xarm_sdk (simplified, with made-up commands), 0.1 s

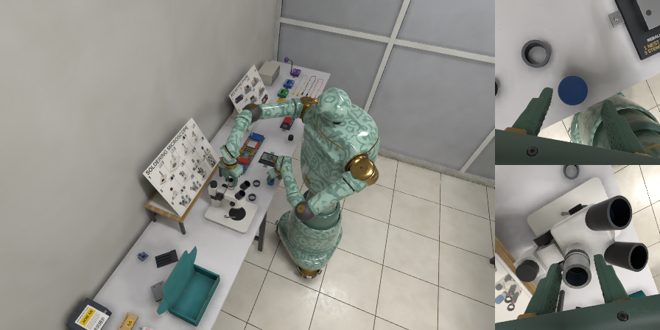R 572 -54 286, 1 1 -100, -46 89 0, 42. L 282 -139 81, 4 -35 -93, -100 -10 0, 62. Base. Camera 880 819 1443, -27 -61 -75, -92 40 1
right.set_servo_cartesian([572.3, -54.1, 285.5, 180.0, 0.6, -152.4])
right.set_gripper_position(322)
left.set_servo_cartesian([281.8, -139.0, 81.2, -179.8, -20.9, -84.5])
left.set_gripper_position(475)
base.move(0.0, 0.0, 0.0)

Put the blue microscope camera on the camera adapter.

right.set_servo_cartesian([572.9, -54.3, 285.0, 180.6, 0.5, -123.4])
left.set_servo_cartesian([281.9, -139.0, 81.1, -179.8, -20.8, -84.5])
